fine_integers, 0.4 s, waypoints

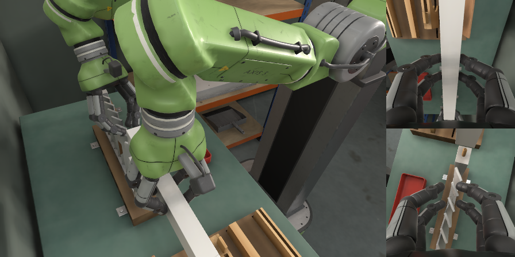R 585 -1 197, -13 50 -86, 97 24 0, 18, tips 18 -17 147, 18 17 146, -18 17 147, -18 -17 147. L 590 227 250, 0 0 -100, 100 -1 0, 23, tips 18 19 146, 18 -20 145, -18 -20 145, -18 19 145. Base. Camera 694 435 613, -40 -60 -69, -86 50 6
58482,-59,19699,-16460,-21122,-4555,1771,1842,-1668,14668,1842,1703,14638,-1842,1711,14680,-1842,-1709,14680,59021,22702,24987,-22327,-22035,-26,2254,1842,1878,14578,1842,-1976,14548,-1842,-1966,14545,-1842,1893,14531,0,0,0

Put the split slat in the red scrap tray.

58479,-68,19645,-16465,-21114,-4551,1065,1842,-1168,14668,1842,1303,14638,-1842,1212,14680,-1842,-1209,14680,58987,22703,25065,-22326,-22035,-40,746,1842,659,14080,1842,-133,13853,-1842,-128,13850,-1842,289,13933,10,-2,0
